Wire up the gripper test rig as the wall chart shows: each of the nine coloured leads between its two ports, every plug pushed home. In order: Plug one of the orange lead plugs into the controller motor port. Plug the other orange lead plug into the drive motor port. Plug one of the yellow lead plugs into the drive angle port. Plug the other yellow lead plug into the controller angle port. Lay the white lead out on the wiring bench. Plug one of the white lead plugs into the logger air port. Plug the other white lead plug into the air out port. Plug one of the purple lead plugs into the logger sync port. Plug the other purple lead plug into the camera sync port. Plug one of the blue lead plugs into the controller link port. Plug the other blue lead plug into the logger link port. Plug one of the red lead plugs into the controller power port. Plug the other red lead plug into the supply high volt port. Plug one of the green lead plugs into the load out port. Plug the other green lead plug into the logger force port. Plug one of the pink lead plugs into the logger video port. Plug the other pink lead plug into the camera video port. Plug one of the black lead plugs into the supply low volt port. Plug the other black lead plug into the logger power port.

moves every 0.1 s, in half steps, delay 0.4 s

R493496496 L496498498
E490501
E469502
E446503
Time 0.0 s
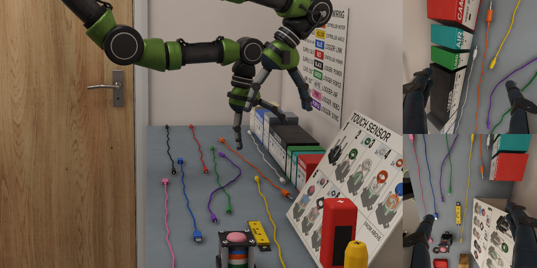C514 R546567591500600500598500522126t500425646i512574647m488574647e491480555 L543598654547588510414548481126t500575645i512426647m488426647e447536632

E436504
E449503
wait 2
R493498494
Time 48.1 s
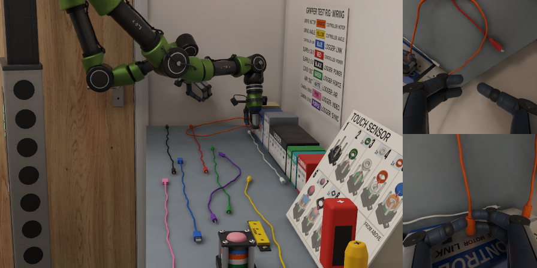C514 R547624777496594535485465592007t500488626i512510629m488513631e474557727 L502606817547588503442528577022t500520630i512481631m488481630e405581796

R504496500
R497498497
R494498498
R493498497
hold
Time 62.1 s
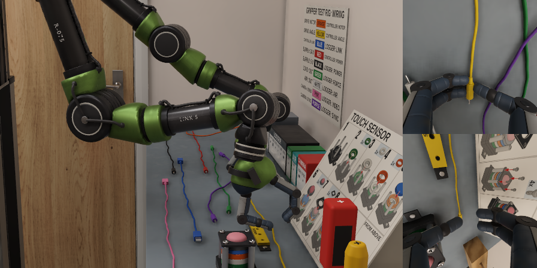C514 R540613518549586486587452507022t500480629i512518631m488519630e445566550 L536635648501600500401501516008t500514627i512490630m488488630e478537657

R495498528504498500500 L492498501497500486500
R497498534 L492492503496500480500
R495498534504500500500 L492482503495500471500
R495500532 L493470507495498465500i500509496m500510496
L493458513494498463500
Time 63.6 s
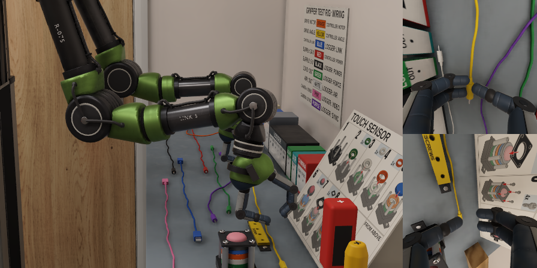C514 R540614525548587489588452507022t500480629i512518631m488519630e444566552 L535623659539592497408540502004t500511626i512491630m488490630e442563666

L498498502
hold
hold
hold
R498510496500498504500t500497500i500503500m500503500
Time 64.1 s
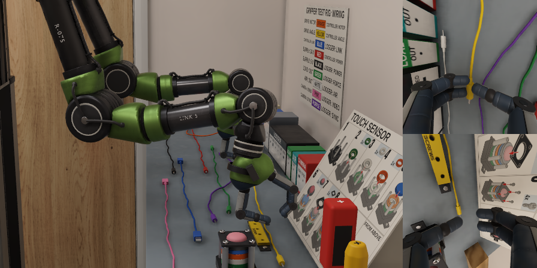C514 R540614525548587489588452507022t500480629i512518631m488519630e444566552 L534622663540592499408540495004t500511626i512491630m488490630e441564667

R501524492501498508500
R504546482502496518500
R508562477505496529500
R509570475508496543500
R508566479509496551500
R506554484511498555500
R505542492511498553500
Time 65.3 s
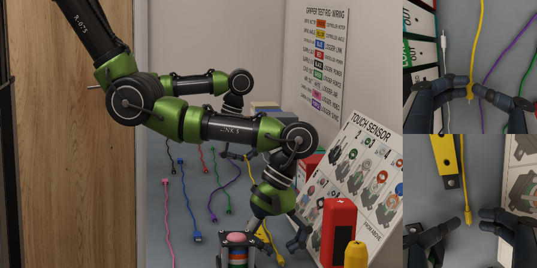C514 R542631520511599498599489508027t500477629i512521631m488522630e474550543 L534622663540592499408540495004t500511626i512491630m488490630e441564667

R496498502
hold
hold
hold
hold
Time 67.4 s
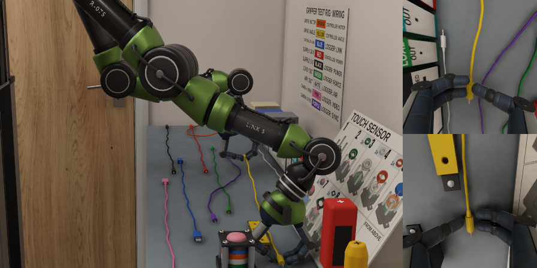C514 R541634520500600500600500508014t500484628i512515630m488515630e484540541 L534622663540592499408540495004t500511626i512491630m488490630e441564667

Rt500502499i500497498m500497498
Rt500507496i500494496m500494496
Rt500511493i500491495m500491495
hold
R492508501t500509496i500492497m500492497 L498498502500502498500
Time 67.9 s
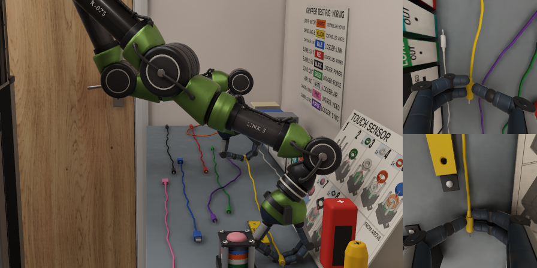C514 R542634521500600500600500508008t500487628i512511630m488512630e484540541 L534622663540592499408540495004t500511626i512491630m488490630e442564667

R492504501500500496500 L495494510502506496500
R492500501497500490500 L492486521507514493500
R492492503496500480500 L488474539513526489500
R491480505493498471500 L484464557520538486500
R495462508489492465500 L478454576527548487500
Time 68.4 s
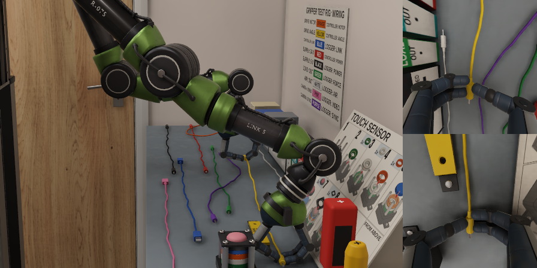C514 R542635521500600500600500508005t500489625i512510628m488511628e484540541 L534622663540592499408540495004t500511626i512491630m488490630e441564667

R497438512486484460500t500510495i500491496m500491495 L475446592533556491500
R502416516484472458500 L474442602536558498500
R505400533484462460500t500506497i500493497m500494497 L474442596536560506500t500491495m500510494
R509388549481454464500t500505498i500494498m500494499 L477442592535560512500
R506396557483454470500t500497507i500500504m500500505 L482448583531554515500
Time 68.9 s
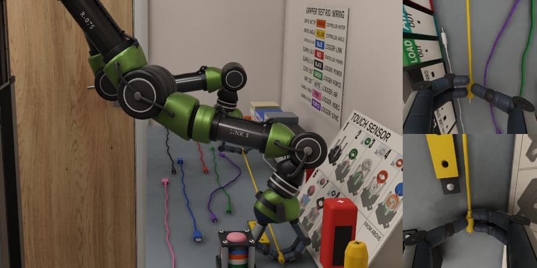C514 R542632522516599496598484511003t500490626i512510629m488509629e465556546 L532617672547588499414546521002t500510626i512491630m488490630e434566668

R504426543488466481500t500498506i500501504 L486464555521536512500
R500460524t500496504i500501502m500502502
Rt500505497i500495497m500495497 L495494510
Rt500507496i500493496m500493496
Rt500503499i500497499m500497499
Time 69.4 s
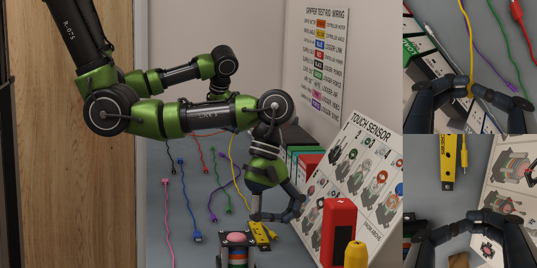C514 R544613529541591494585464538000t500495626i512504629m488504629e450564553 L528606690543590500429534562002t500510626i512491630m488490630e432567671

Rt500499501i500500501m500500501
Rt500499501
hold
hold
L498498500
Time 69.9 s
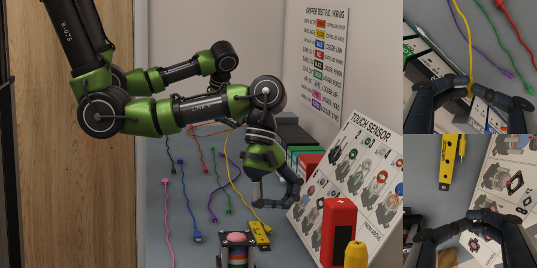C514 R544610531544590494582463543000t500496627i512503630m488503630e449565553 L527604693541591501431530566002t500510626i512491630m488490630e432567671

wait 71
Lt500490494m500510495
hold
hold
hold
hold
hold
hold
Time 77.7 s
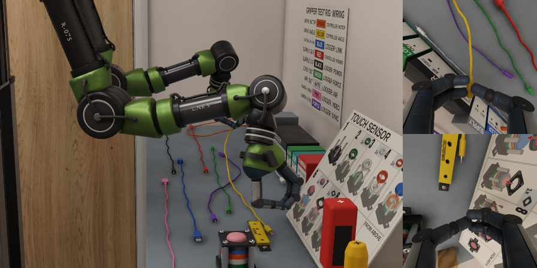C514 R544610531544590494582462543000t500495628i512503631m488503631e449565553 L527604693541591502431530566002t500510626i512491630m488490630e432567671

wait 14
R497500512500502498500 L498508500500500504500
R497500528503504494500t500497501i500503500m500503500 L498520500499498508500
R494502558505508490500t500491501i500510500m500510500 L500540500499498514500
R493504586509510487500t500487501i500512500m500512500 L500558500500496520500
R490506616514514485500i500512500m500512500 L500572502500494524500
R490508638518516486500 L500574502499494526500
R489510650521516488500 L500564500500494522500
R489510654527516493500t500499500 L500546500498496516500
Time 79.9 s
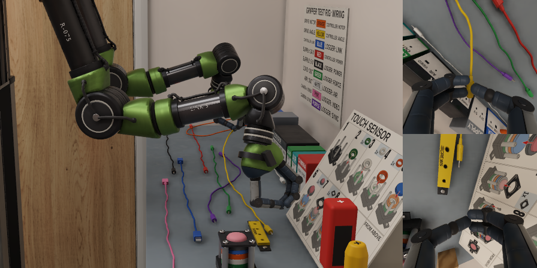C514 R544610534546589494582460541000t500492629i512506631m488506631e448565555 L527607693538593502430528566002t500510626i512491630m488490630e434566671

R488510656528516499500 L498526500499498510500
R489508654530514503500
R490508642529512507500
R492506624527510509500
R494504596521506508500
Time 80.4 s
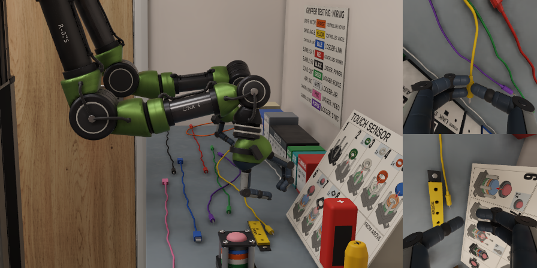C514 R543612561553585499582449527020t500481629i512518631m488518631e442567560 L527621693523597502424516563002t500510626i512491630m488490630e442563672

R495502568515504508500
R496500538
hold
R497498506
hold
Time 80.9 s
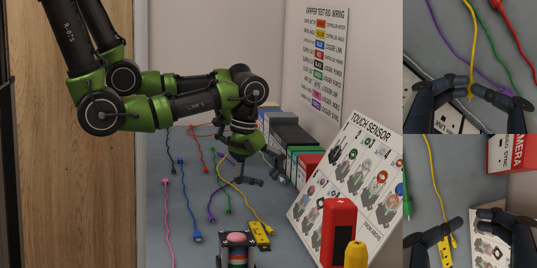C514 R541614588550586509585449511020t500481630i512518631m488518631e445566564 L527622693521598502423515563002t500510626i512491630m488490630e443563672

hold
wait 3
R498500498
hold
hold
R498500498 B499504498
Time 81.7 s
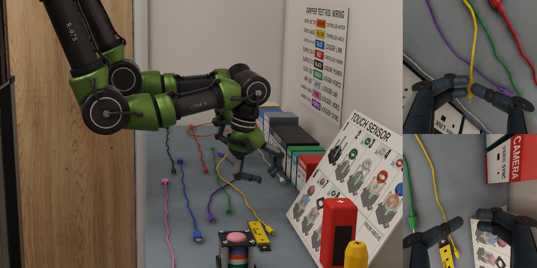C514 R541614593549586512586450508020t500481630i512518631m488518631e446565566 L527622693521598502423515563002t500510626i512491630m488490630e443563672

B496516492
B492530485
R495496508 B490537482
B490534484
R498496506500500500500 B494522490
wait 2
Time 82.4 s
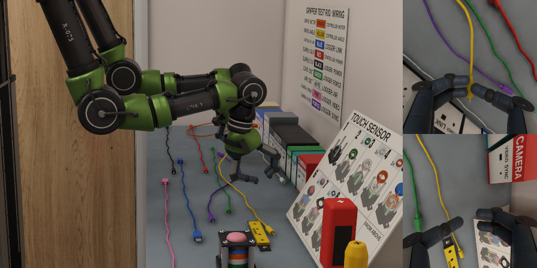C514 R538614595549587511587450505020t500481630i512518631m488518631e443566570 L527622696520598502425514565002t500510626i512491630m488490630e442563677

hold
R498500494
hold
hold
hold
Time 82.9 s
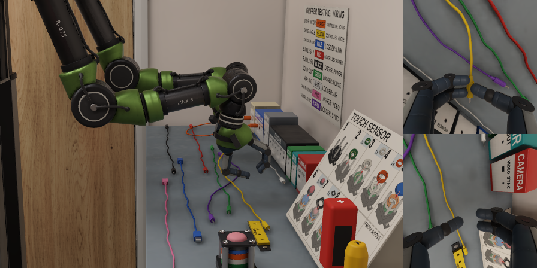C514 R535614600549587510587450503020t500481630i512518631m488518631e438565578 L526622701521598501427515567002t500510626i512491630m488490630e441563684

hold
hold
hold
hold
hold
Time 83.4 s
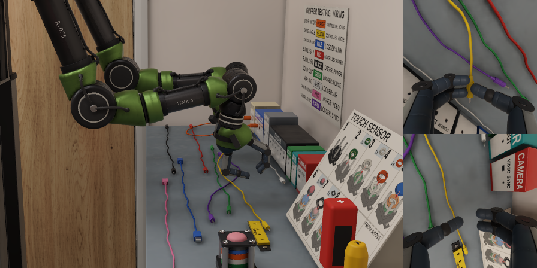C514 R534614601549586510587450503020t500481630i512518631m488518631e438565578 L526622702521598501427515567002t500510626i512491630m488490630e441563684

hold
L498498510498496500500
R498498504 L499498522498490498500
R498498504 L500498542496480496500
R496496504 L499498562496470494500
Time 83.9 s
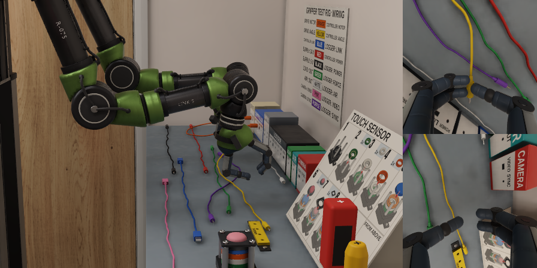C514 R535614600549587510587450503020t500481630i512518631m488518631e438565578 L526622701521598501427515567002t500510626i512491630m488490630e441563684

L498498584494460494500
L498500598494452492500
L499500608494448494500
L499500610494446494500
L501498612494446496500
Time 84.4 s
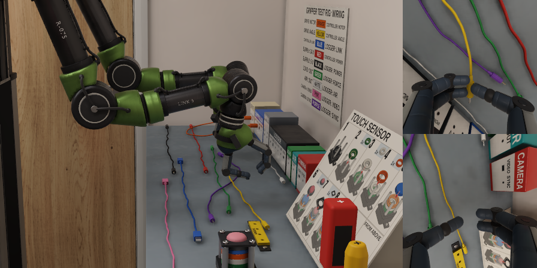C514 R535614600549587510587450503020t500481630i512518631m488518631e438565578 L526622708523597501420518558002t500510626i512491630m488490630e441563686

L499498608494446498500
L501496602496450498500
R498498500 L500496590496454500500
L499496570498464502500i500508496m500510494
L498496550498474502500
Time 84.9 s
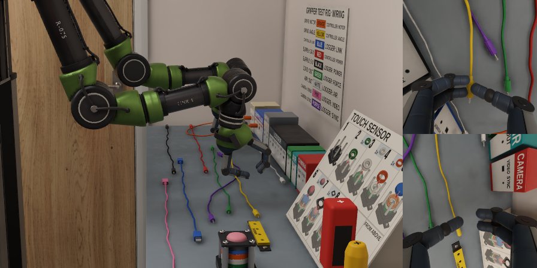C514 R534613601549587510587450503020t500481630i512518631m488518631e438565578 L527623729525597506406523525002t500510626i512491630m488490630e446560695

hold
L497496512
hold
L498498500
hold
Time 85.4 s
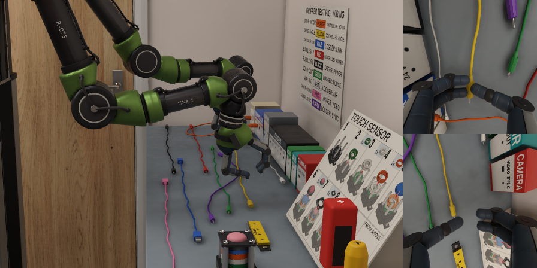C514 R534613601549587510587450503020t500481630i512518631m488518631e438565578 L527622745523597510403523499002t500510626i512491630m488490630e453554704

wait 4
L498498496
hold
L498498496
hold
hold
R494516500500500502500t500496500i500503500m500503500
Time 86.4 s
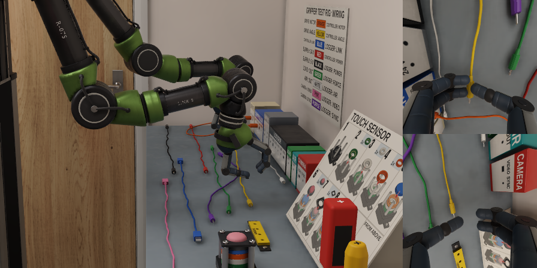C514 R534613601549587510587450503020t500481630i512518631m488518631e438565578 L527622746523597510403523497002t500510626i512491630m488490630e453553705

R492536502500498504500
R488560505497498516500i500503500
R486576507495498528500
R490578508490498542500
R494568506490500550500
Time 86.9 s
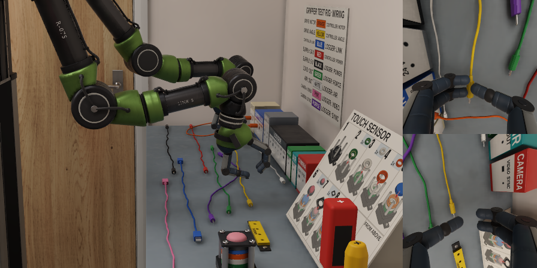C514 R534614601549587510587451503021t500480630i512519631m488519631e438565578 L527622746523597510403523497002t500510626i512491630m488490630e453553705

R500550502488500553500
R500534500488500553500
R500518500490500546500
R498506500492500538500
hold
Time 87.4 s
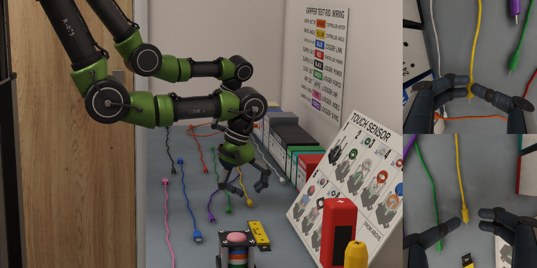C514 R532629602528596506596472506027t500477630i512521631m488521631e452559582 L527622746523597510403523497002t500510626i512491630m488490630e453553705

R496496498497500512500
hold
hold
hold
hold
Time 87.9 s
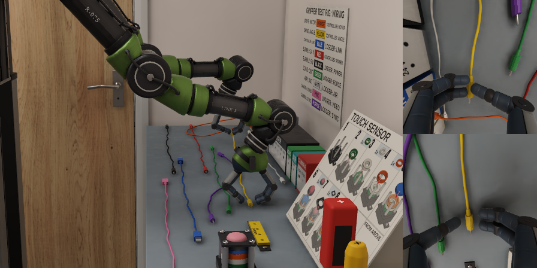C514 R532633603502600500600498507027t500477630i512522631m488521631e469547586 L527623746523597510403523497002t500510626i512491630m488490630e453553705

hold
R498512498t500505500i500495500m500495500
R496524498
R496524498t500505500i500495500m500495500 L498496498
Rt500504501i500495500m500495500
Rt500503501i500495500m500495500
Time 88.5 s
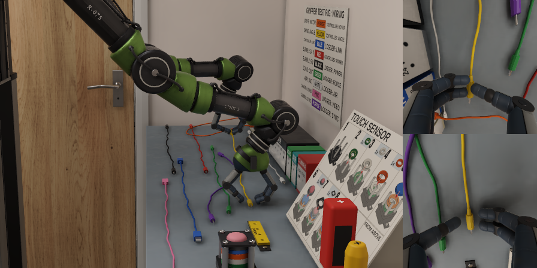C514 R532633602500600500600500507027t500477630i512522631m488521631e470546586 L527622746523597510403523497002t500510626i512491630m488490630e453553705

R496514496t500503501i500495500m500495500
Rt500503502i500495501m500495501
Ri500496501m500496501
Rt500497502i500496501m500501501
Rt500502499i500498498m500497498
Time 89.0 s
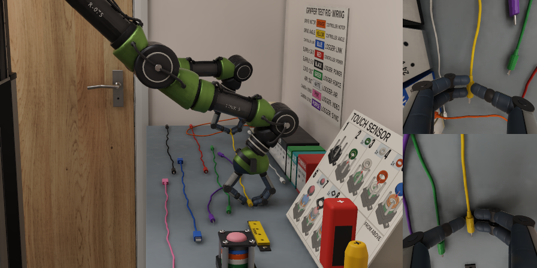C514 R532635603500600500600500507011t500485628i512514630m488513630e473543586 L527622746523597510403523497002t500510626i512491630m488490630e454553705

Rt500507496i500494496m500494496
Rt500512493i500492495m500490495
Rm500491496
R494508496500500494500t500510495 L498494496502506500500
R492504496503500488500 L496486492504512498500
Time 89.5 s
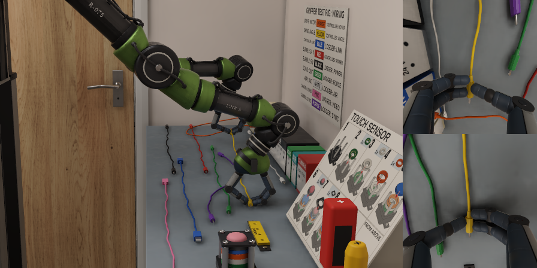C514 R533635603500600500600500507007t500486627i512510630m488511630e473544586 L527622746523597510403523497002t500510626i512491630m488490630e454553705

R492496498505500474500 L495474484510528496500
R492486498510498462500 L491464476514542497500
R494468502510492452500 L489450469518556499500
R496446508510486446500 L488442465518564503500
R501420518506474446500 L490438463516570511500
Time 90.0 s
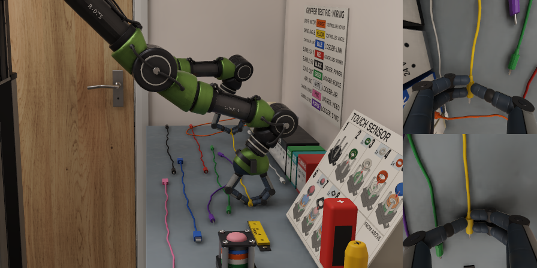C514 R532635603503600500600497507005t500488625i512509628m488510628e470546586 L527622746523597510403523500002t500510626i512491630m488490630e453554704

R505402528502464448500 L490440465513572517500
R510388541498454452500 L493442468509572524500
R510386552492448458500 L493444468505570528500
R503394568488442465500 L493442468503568530500
R494408582485440471500 L493442468501568530500
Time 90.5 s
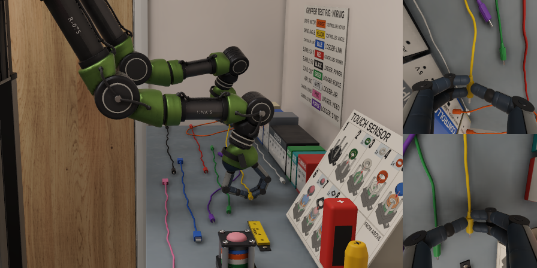C514 R533628604532595507594468513004t500488626i512509629m488510629e448561582 L526613740527596511410521537002t500510626i512491630m488490630e446559698

R486426595483438477500 L491440468501572526500
R479440607481436481500 L492440466499572524500
R475448613481436485500 L489442467499570518500
R475452617478436489500 L489446469497564516500
R475454617476436491500 L491458476498552510500
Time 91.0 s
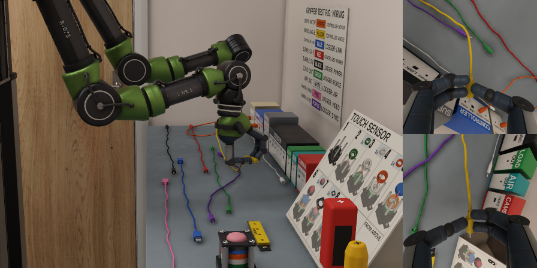C514 R535607615552583519571446545004t500488626i512509629m488510629e438565583 L525601734513599504435505576002t500510626i512491630m488490630e446559694

R475456617476436491500 L495468482498538506500
R475458609476440493500 L496482490500522504500
R478462597478446495500
R481470573484458497500 L498494496500504500500
R486478551488470497500
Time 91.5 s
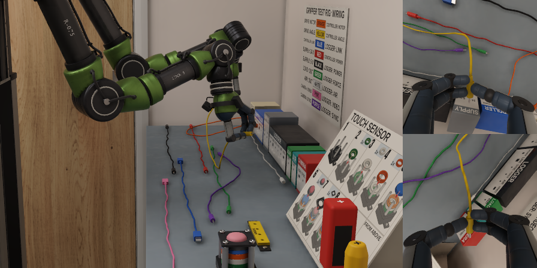C514 R531596638550582530538449577004t500488626i512509629m488510629e439563591 L523591727501600500476500597002t500510626i512491630m488490630e446560692

R491486528494482498500
hold
L496498498
hold
R498498498500500500500
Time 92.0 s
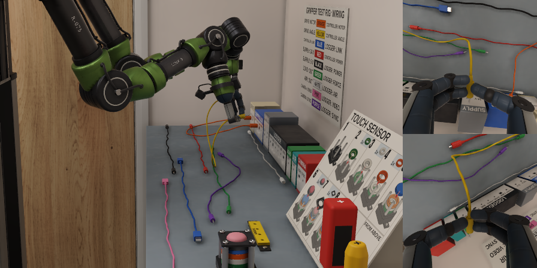C514 R527590656541585534507460591004t500488626i512509629m488510629e442560600 L523589726499600500486500599002t500510626i512491630m488490630e445560691

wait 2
B500501500
B500507499
L498498498 B499516498
B499527498
R498500508 B499536497
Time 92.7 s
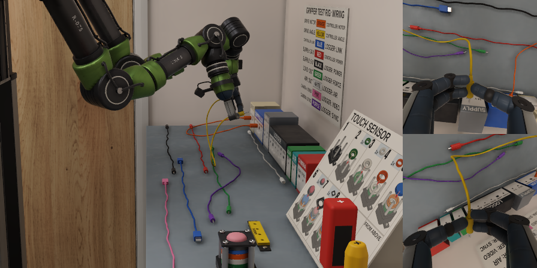C514 R527589658540585534503461592004t500488626i512509629m488510629e442559601 L523589726500600500486500599002t500510626i512491630m488490630e445560691

B499544496
B498550496
B498556496
B498559495
B498561494
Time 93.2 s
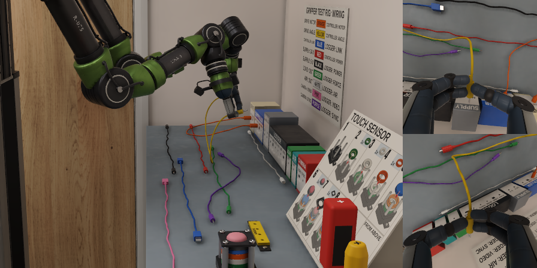C514 R526589666540585535504461592004t500488626i512509629m488510629e441559611 L523588735500600500486500599002t500510626i512491630m488490630e445560701

B497562494
B498561495
B498557495
B498553496
B498547496
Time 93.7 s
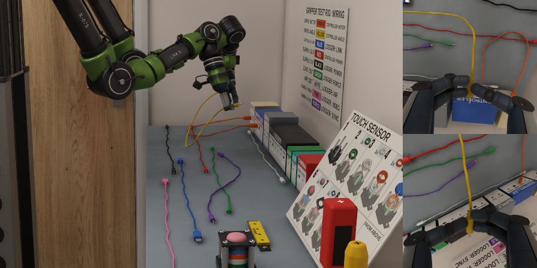C514 R525589698541585533506461592004t500488626i512509629m488510629e438559646 L522588766500600500488500599002t500510626i512491630m488490630e444560736

B499540496
B499531497
B499523498
B499513499
hold
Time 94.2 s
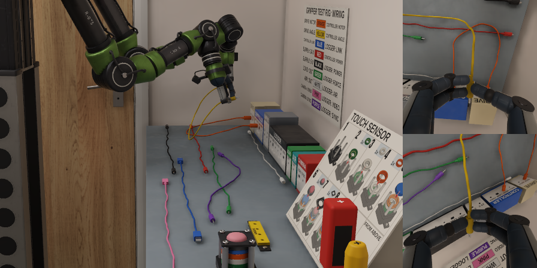C514 R524589722542585533507461592004t500488626i512509629m488510629e437559668 L523589791500600499490501599002t500510626i512491630m488490630e444560758

hold
hold
hold
hold
hold
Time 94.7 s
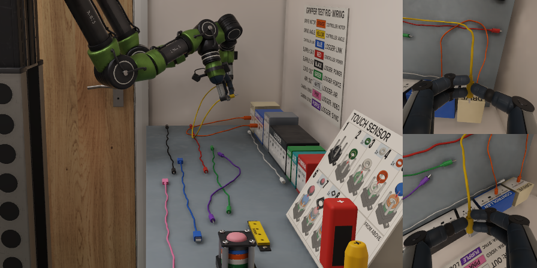C514 R524589732542585532508461592004t500488626i512509629m488510629e436560678 L523589800500600499490501600002t500510626i512491630m488490630e444560768

hold
hold
hold
hold
R498508498 L500510498500502500500
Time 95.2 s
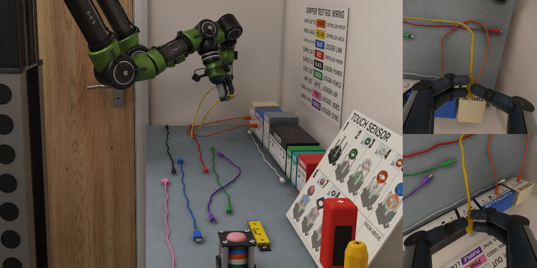C514 R524589731542585532508461592004t500488626i512509629m488510629e436559678 L523589800500600500490500600002t500510626i512491630m488490630e444560768

R498518498 L502524500500504500500
R498532498496500504500 L508550500500508500500
R500542498492500508500 L514574498500510500500
R500548498488500514500 L520594498500512500500
R502548498486500518500 L528606498500512500500
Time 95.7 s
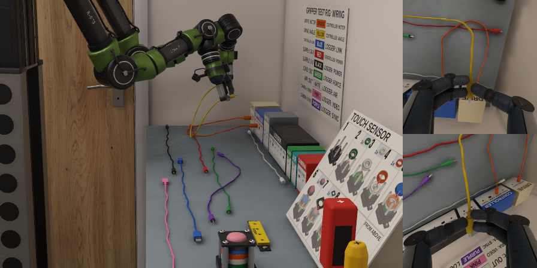C514 R524589731542585532508461592004t500488626i512509629m488510629e436559678 L523589799500600500491500600002t500510626i512491630m488490630e444560768

R500536498488500518500 L534606500
R500526498490500516500 L538602502
R500512498492500510500 L540588502502502498500i500509495
L540572502
R498500498498500502500 L538552500
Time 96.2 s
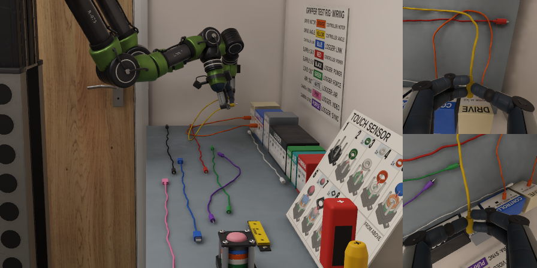C514 R524597731536589528510467594004t500488626i512509629m488510629e438558680 L526603800499600500497500600002t500510626i512491630m488490630e443561768

L534534500
L526518500
L518508500
hold
hold
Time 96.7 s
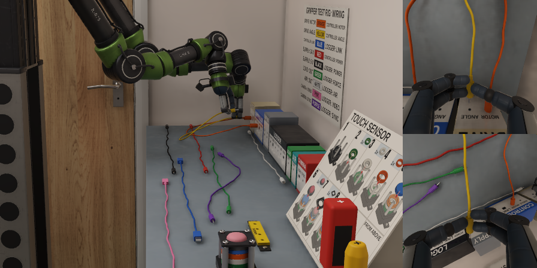C514 R524601731530593523512472595004t500488626i512509629m488510629e441555682 L534621800499600500499500600002t500510626i512491630m488490630e450557769

hold
hold
hold
hold
hold
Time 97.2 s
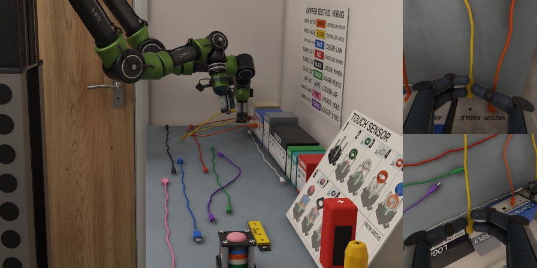C514 R524601731530593523512472595004t500488626i512509629m488510629e442555682 L538624801499600500499500600002t500510626i512491630m488490630e454554770

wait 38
L502496498
L504494500498498502500
L510494500498496504500
L510494500498494506500
L512494500500494506500
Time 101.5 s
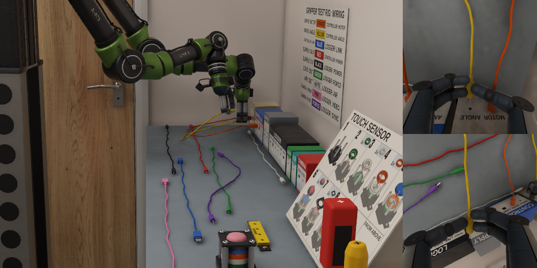C514 R524601731530593523512472595004t500488626i512509629m488510630e442555682 L539624801499600500499500600002t500510626i512491630m488490630e454554770

L512494500
L512496500
L512496498
L512496498
L514494500
